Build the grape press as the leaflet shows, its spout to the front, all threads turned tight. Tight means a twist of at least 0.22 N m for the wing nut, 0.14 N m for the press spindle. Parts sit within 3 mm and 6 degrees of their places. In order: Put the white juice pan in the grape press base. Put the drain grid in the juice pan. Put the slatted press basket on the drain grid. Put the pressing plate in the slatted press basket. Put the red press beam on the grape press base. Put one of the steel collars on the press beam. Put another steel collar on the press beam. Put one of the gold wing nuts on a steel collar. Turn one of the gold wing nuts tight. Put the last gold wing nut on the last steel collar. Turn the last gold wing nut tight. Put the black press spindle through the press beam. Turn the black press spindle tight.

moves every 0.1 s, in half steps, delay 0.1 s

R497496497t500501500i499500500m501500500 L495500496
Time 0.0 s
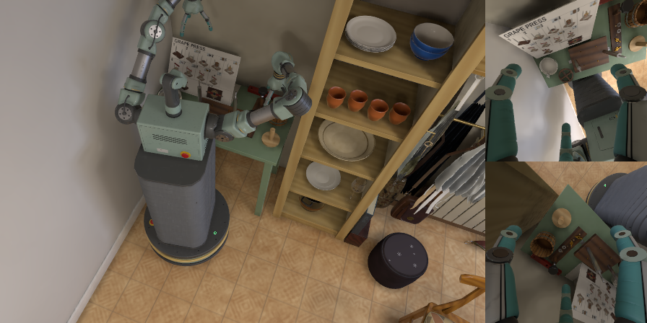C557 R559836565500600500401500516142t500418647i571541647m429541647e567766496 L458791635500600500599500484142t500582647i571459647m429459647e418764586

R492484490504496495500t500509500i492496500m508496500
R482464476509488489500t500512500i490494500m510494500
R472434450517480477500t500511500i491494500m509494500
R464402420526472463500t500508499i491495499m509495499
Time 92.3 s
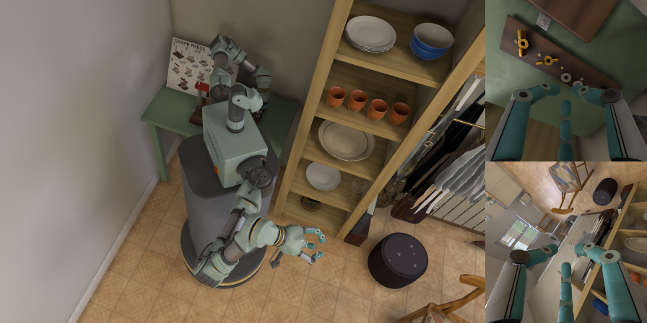C557 R572770353583556502490511599030t500477647i520511647m480511647e491799342 L547904607499600500435499576021t500518645i516491644m483490644e491804616

L496516498i502498501
L498508499
hold
L498500499
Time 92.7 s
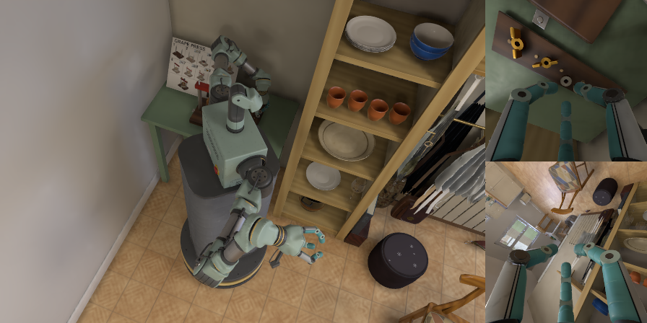C557 R572770352583556502490511599030t500477647i520511647m480511647e491799342 L547908607500600500435500576030t500523646i520489646m480489646e492806616

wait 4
L496496498
hold
hold
hold
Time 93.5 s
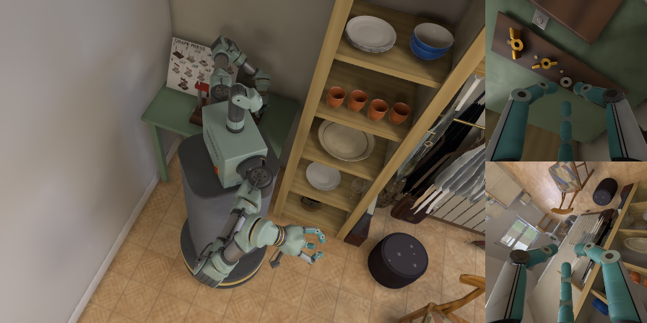C557 R572770352583556502490511599030t500477647i520511647m480511647e491799342 L547908607500600500435500576030t500523647i520488646m480489646e492806616

L498498499
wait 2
L498510499500482500500
L498524499501466498500
L498544499501464498500
L498556499
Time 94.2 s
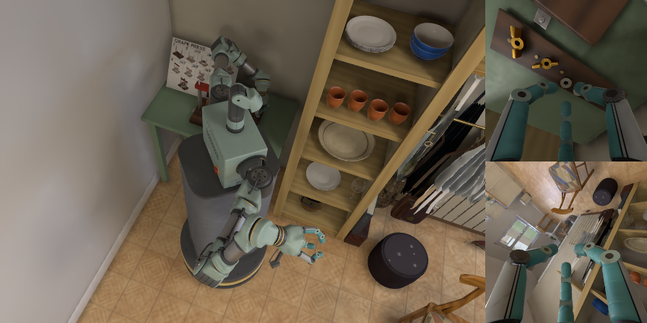C557 R572770352583556502490511599030t500477647i520511647m480511647e491799342 L547909607500600500430500571030t500523647i520488646m480489646e493807616

L498552499500488500500
L500542500
L500524500
hold
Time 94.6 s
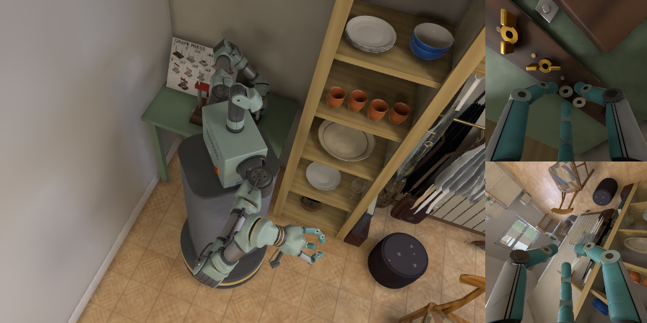C557 R572770353583556502490511599030t500477647i520511647m480511647e491799342 L547917607500600500423500563031t500523647i520488646m480489646e496811616

hold
hold
Lt500496500i497502500m503502500
Lt500495500m504502500
Lt500495500i497502500
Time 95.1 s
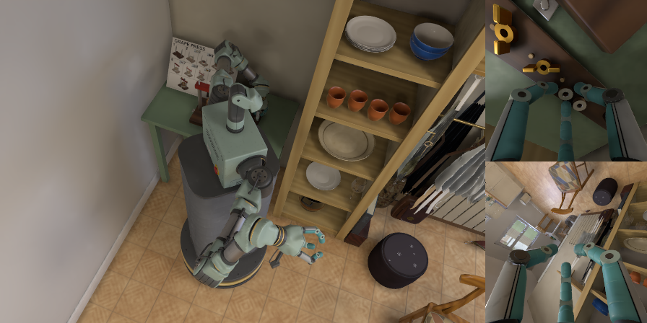C557 R572770352583556502490511599030t500477647i520511647m480511647e491799342 L547919607500600500423500563030t500523647i520488646m480489646e497812616

Lt500495500i496502500m504502500
Lt500495500i497502500m504502500
Lt500495500i496502500m504502500
Lt500498499i497502499m503502499
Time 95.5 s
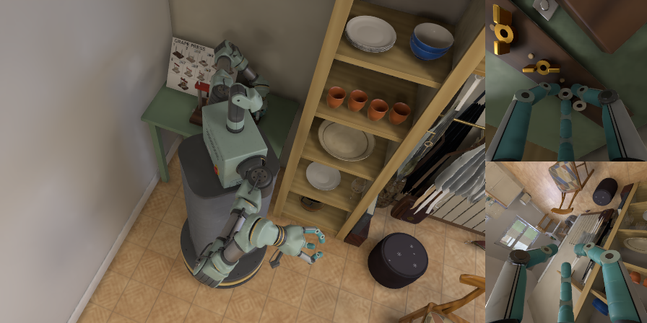C557 R572770352583556502490511599030t500477647i520511647m480511647e491799342 L547919607500600500423500563021t500517647i516490647m484491647e497811616

Lt500495497i493504496m507504496
L498498499
L498484499
L498464499
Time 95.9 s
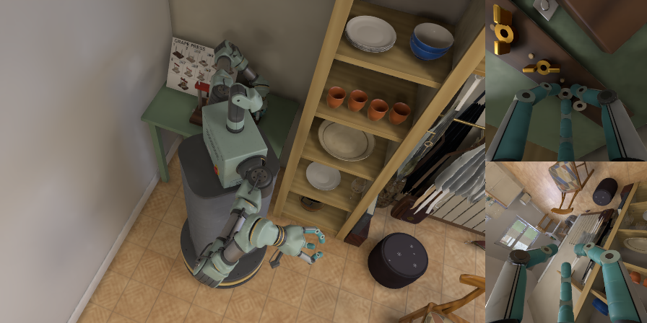C557 R572770352583556502490511599030t500477647i520511647m480511647e491799342 L547919607500600500423500563019t500516646i516491646m485492646e497812616

L496428498
L494396499e454450505
L485364500
L476346500
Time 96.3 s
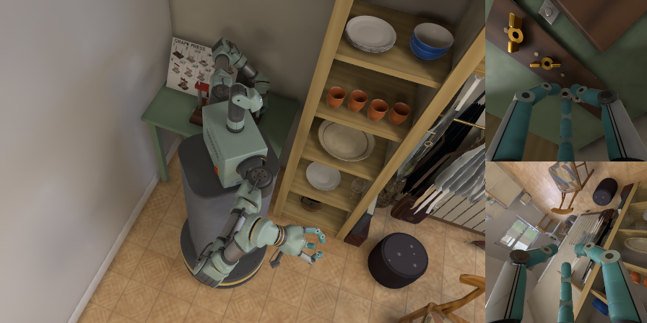C557 R572770353583556502490511599030t500477647i520511647m480511647e491799342 L546913607500600500422500563019t500516646i516491646m485492646e492808616

L462336500
L449336501
L430342503
L412350504
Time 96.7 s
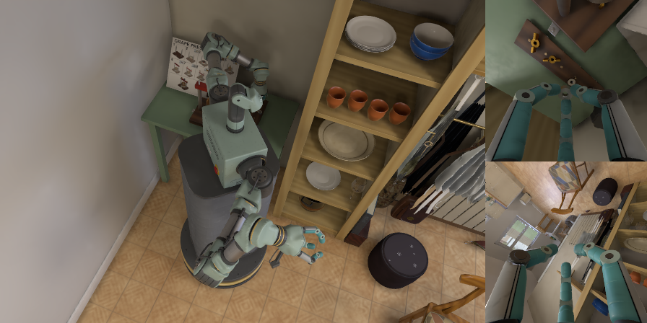C557 R572770352583556502490511599030t500477647i520511647m480511647e491799342 L543890608500600500422500563019t500516646i516491646m485492646e478800615

L392364506
L376380507
L358402508499502502500e358526431
L346422509e359526418
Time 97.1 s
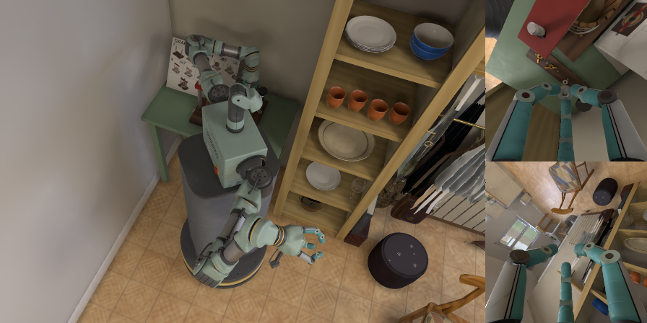C557 R572770352583556502490511599030t500477647i520511647m480511647e491799342 L527865609501600500423500563019t500516646i516491646m485492646e457801609

L337440509e359520405
L332454511e364506394
L329464512m506502498e369496383
L329470512
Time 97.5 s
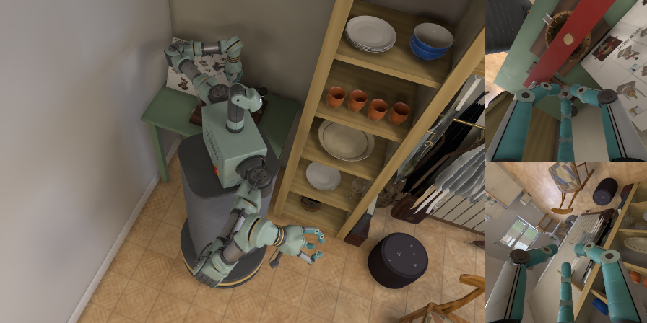C557 R572770352583556502490511599030t500477647i520511647m480511647e491799342 L507855610501600500423501564019t500516646i516491646m485492646e435805595

L332472511502502501500
L339476510
L362484507
L391492507e454484422
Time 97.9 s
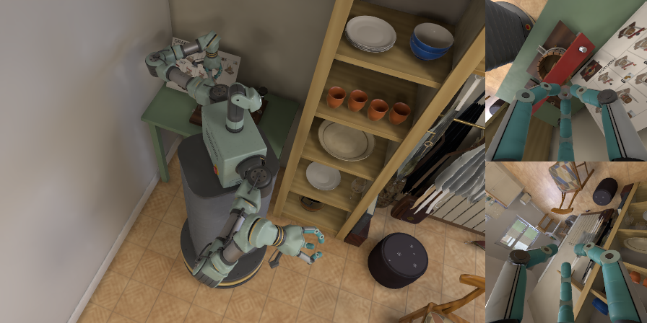C557 R572770352583556503490511599030t500477647i520511647m480511647e491799342 L477851612501600500423501564019t500516646i516491646m485491646e418802576

L429504505
L463514505
L486518502
L497516501
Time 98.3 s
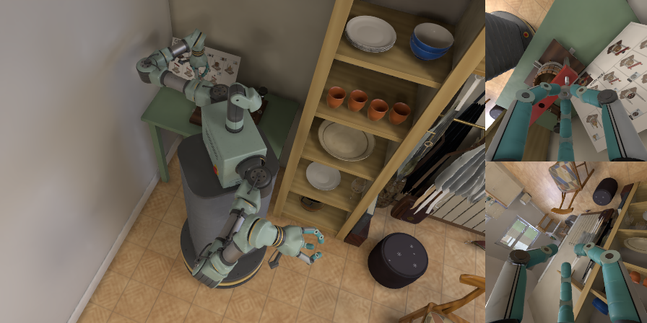C557 R571770352583556503490511599030t500477647i520511647m480511647e491799342 L463850613501600500424500565019t500516646i516491646m485491646e412800566

L502510501499500502500
L503504499
hold
hold
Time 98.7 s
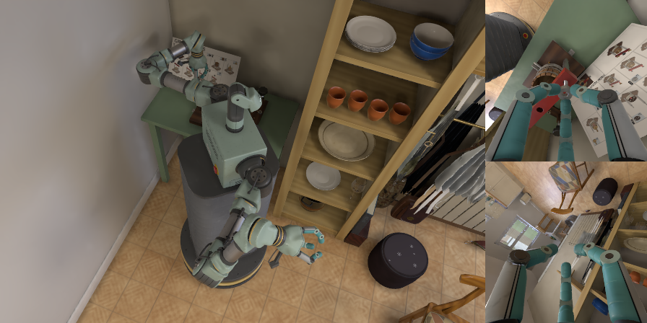C557 R572770352583556503490511599030t500477647i520511647m480511647e491799342 L462853613500600500424500565019t500516646i516491646m485491646e412801565

hold
hold
L504498502
L505498502
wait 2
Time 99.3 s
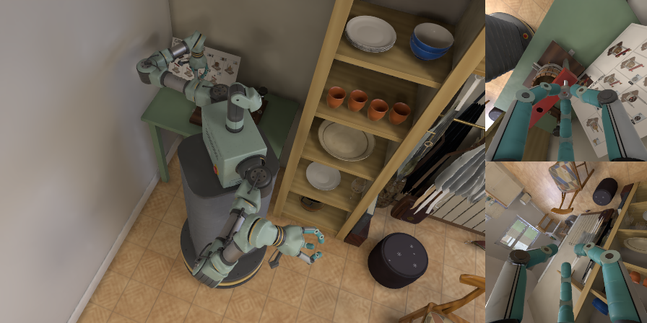C557 R572770352583556503490511599030t500477647i520511647m480511647e491799342 L463853613500600500424500565019t500516646i516491646m485491646e412801566

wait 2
L502502501502500501500
L502506501504500502500
L501510503
L499512502
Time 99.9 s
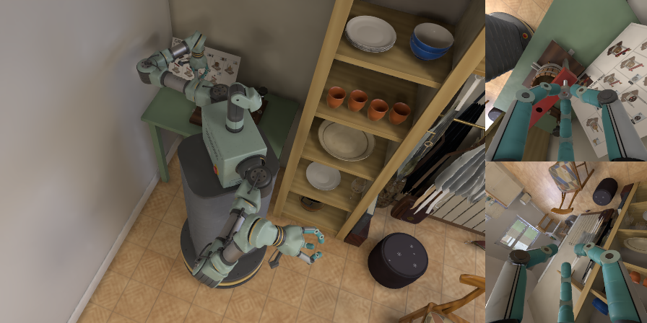C557 R572770352583556503490511599030t500477647i520511647m480511647e491799342 L463853613500600501424499565019t500516646i516491646m485491646e412801566

L500514500501500503500
L500514500
L503514499
L504512500t500496498i493503497m506504496
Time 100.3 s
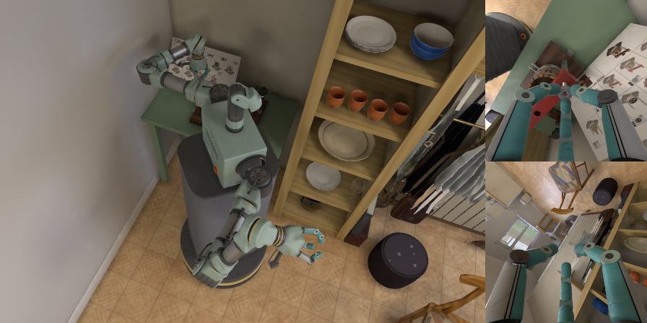C557 R572770352583556503490511599030t500477647i520511647m480511647e491799342 L462856613499600502424498565019t500516646i516491646m485491646e412802566

L503514499
L502514501
L502514501
L502514501m506502498
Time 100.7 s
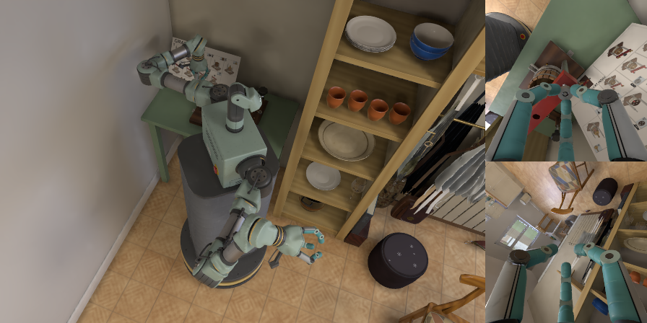C557 R572770352583556503490511599030t500477647i520511647m480511647e491799342 L463858613498600502424498565019t500516646i516491646m485492646e412803566

L502514501
L502514501
L502512501
L502512501
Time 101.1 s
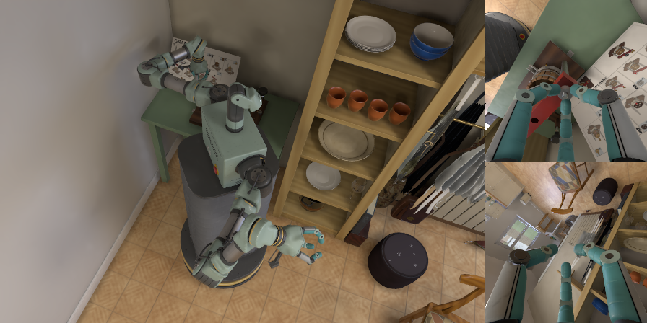C557 R572770352583556503490511599030t500477647i520511647m480511647e491799342 L463860613498600502424498565019t500516646i516490646m485491646e412804566

L503508499
hold
hold
hold
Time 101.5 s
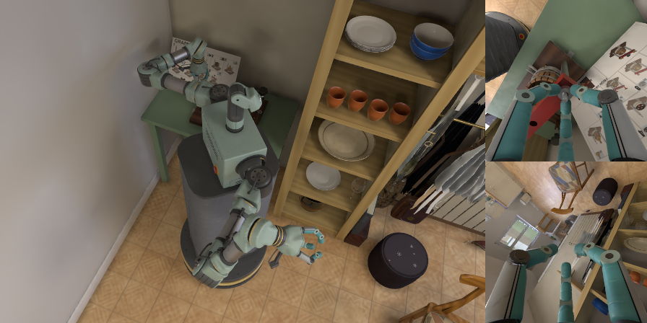C557 R572770352583556503490511599030t500477647i520511647m480511647e491799342 L463862613498600502424498565019t500516646i516490646m485491646e412805566

L502498501
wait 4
Lt500497499
Lt500498500i497502499m503501499
Lt500501500i501500500m499500500
Lt500501500i501499500m499499500
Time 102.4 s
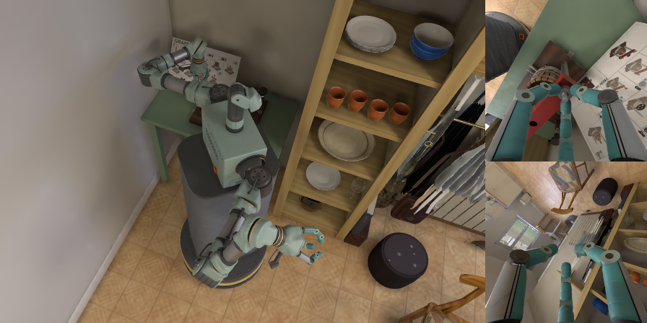C557 R572770352583556503490511599030t500477647i520511647m480511647e491799342 L463862614498600502424498565019t500516646i516490646m485491646e412805566

Lt500503500i503498500m497498500
Lt500504500i503498500m497498500
Lt500505500i505497500m496498500
Lt500505500i504498500
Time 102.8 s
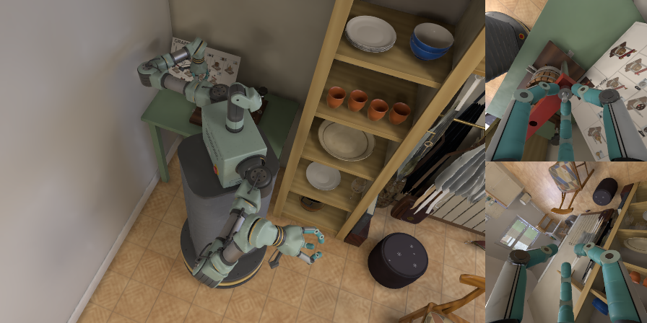C557 R572770352583556503490511599030t500477647i520511647m480511647e491799342 L463862614498600502424498565025t500519647i518489646m482490646e412805566

hold
Li501500500
hold
L501482498
L501456498
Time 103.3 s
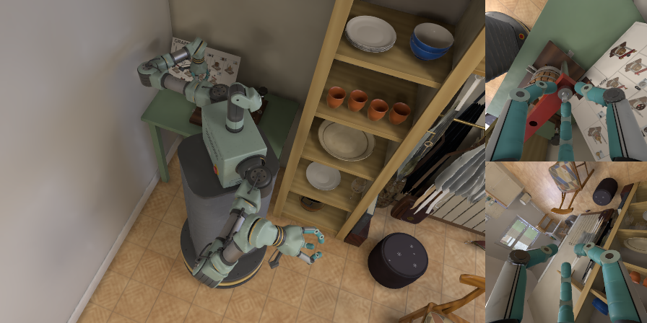C557 R572770352583556503490511599030t500477647i520511647m480511647e491799342 L463862614498600502424498565033t500524647i522487646m480488646e412805566

L501428498
L502408501
L503418499
L504444502
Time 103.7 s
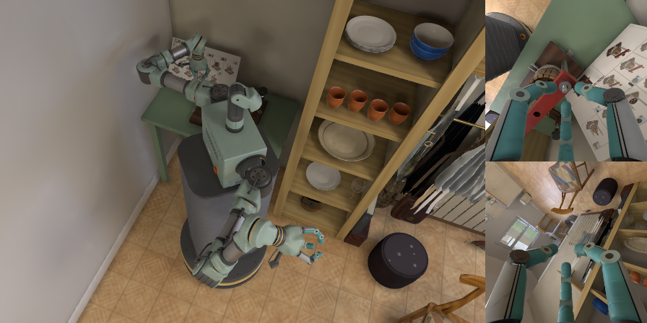C557 R572770352583556502490511599030t500477647i520511647m480511647e491799342 L462854613498600502424498565033t500524647i522487646m480488646e412800566

hold
hold
hold
hold
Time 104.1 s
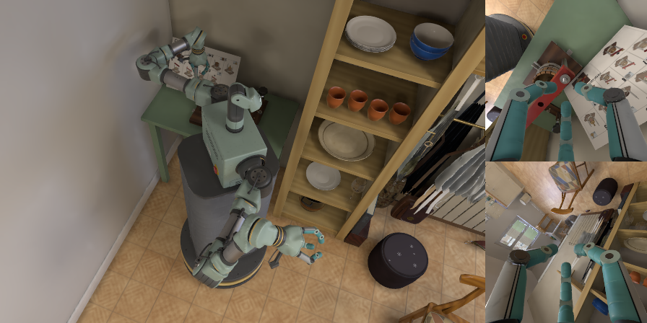C557 R572770352583556503490511599030t500477647i520511647m480511647e491799342 L463847613498600502424498565033t500524647i522487646m479488646e412796566

B499499500
B493492499
B483480497
B472469496
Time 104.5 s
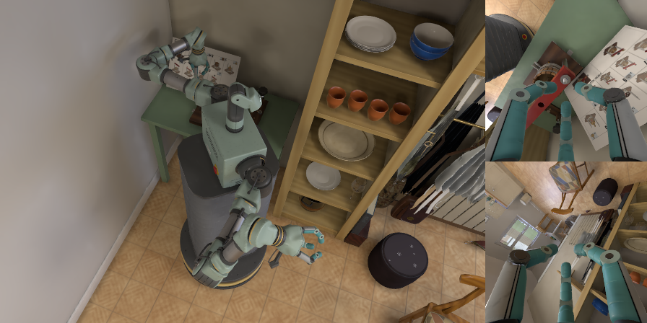C557 R571770352583556502490512599030t500477647i520511647m480511647e491799341 L462848613498600501424498565033t500524647i522487646m479488646e412796565

B467463496
B468464496
B475472496
B486485498
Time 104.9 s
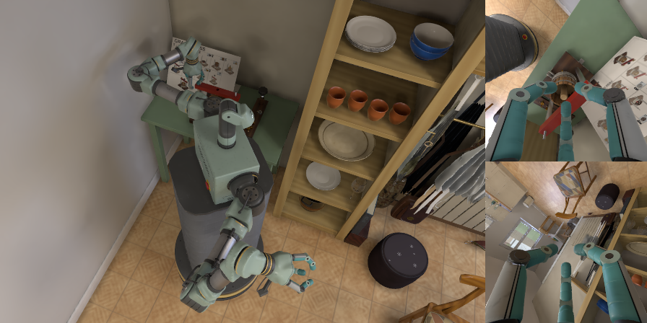C557 R562771329583555502491510599030t500477647i520511647m480511647e483799324 L456846592499600503425497566033t500524647i522487646m479488646e406796549

hold
hold
hold
L498496495
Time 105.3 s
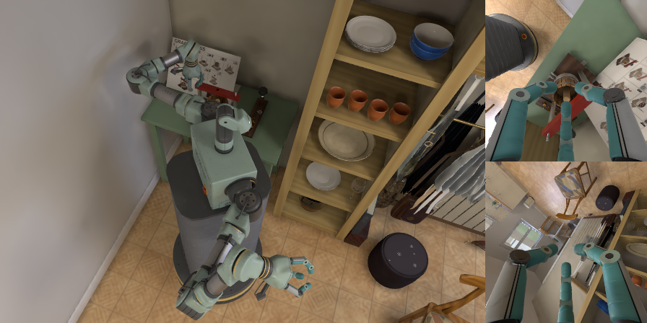C557 R562770330583556501491512599030t500477647i520511647m480511647e481798319 L457848593498600501425498566033t500524647i522487646m479488646e405796546

hold
hold
hold
hold
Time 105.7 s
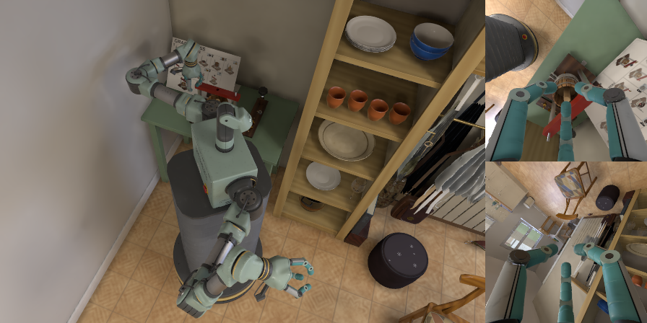C557 R561771328583555501491511599030t500477647i520511647m480511647e481799320 L456847591499600502425497566033t500524647i522487646m479488646e405796545

hold
hold
hold
hold
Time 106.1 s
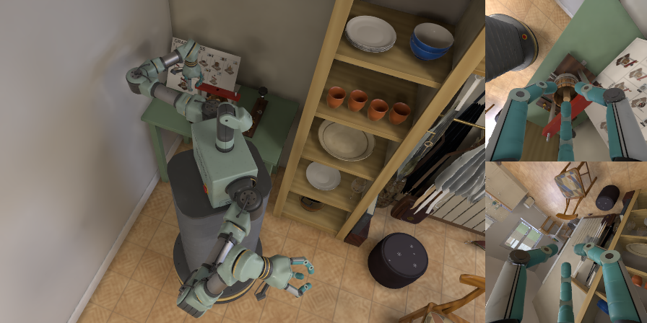C557 R561770329583556501491511599030t500477647i520511647m480511647e481799319 L456847592498600502425498566033t500524647i522487646m479488646e405796545

hold
L513482500500498500500t500501500m499499500
L532472506500494500500
L571470517500488500500
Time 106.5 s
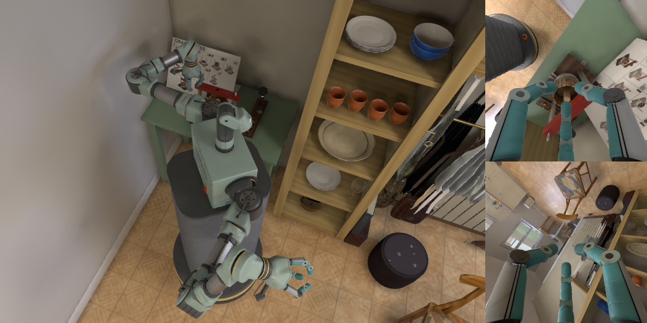C557 R561770328583556501491511599030t500477647i520511647m480511647e480799320 L456847591498600502425498566033t500524647i522487646m479488646e405796545

L609480526500480500500
L643496533500476500500e584516620
L662508535498472499500e605524631
L673518535499472497500e622528628
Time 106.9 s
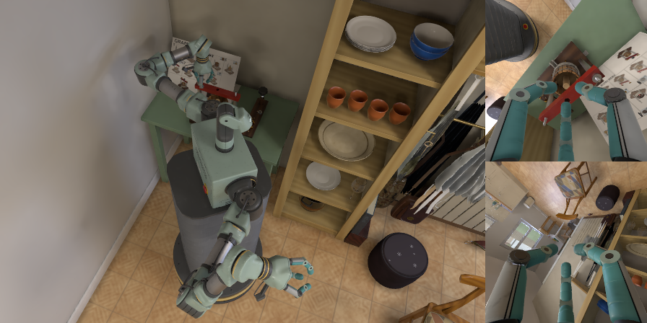C557 R561770328583556501491511599030t500477647i520511647m480511647e480799320 L472844595498600502418498558034t500525647i522487646m479487646e412795557

L675524536499472497500
L675528536501472498500
L675532536501472498500
L671542534501472498500
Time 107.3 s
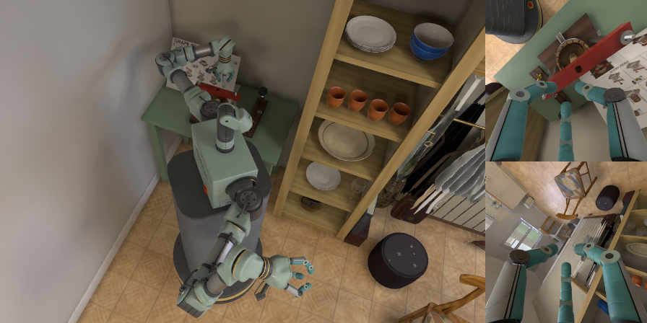C557 R561770329583556501491511599030t500477647i520511647m480511647e480799320 L499848601499600501411499545034t500525647i522487646m479487646e432798576

L669554533501474498500
L661570532501474498500
L651586530501474498500e646496547
L637606527501476498500e639502537
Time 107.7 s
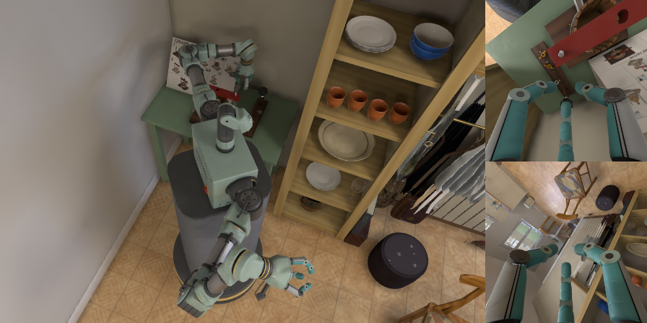C557 R561770329583556501491511599030t500477647i520511647m480511647e480799320 L522855606499600500406499533034t500525647i522487646m479487646e455798589

L621622524499478497500e633510526
L600642522501482498500e619522515
L580652517501484498500
L556658512
